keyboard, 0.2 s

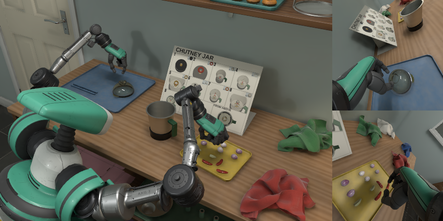R 168 781 883, 0 100 1, 95 0 -32, 10, tips 18 29 106, 18 65 108, 7 43 74, -10 40 66, -22 39 59. L -237 748 1376, -1 100 -1, -98 -1 22, 16, tips 15 -25 124, 15 -68 125, 6 -44 74, -10 -40 66, -21 -39 60. Base. Camera 878, 0 58 81, 100 0 0

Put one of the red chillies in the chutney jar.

R> d17 f36 s16 e6 L> x1
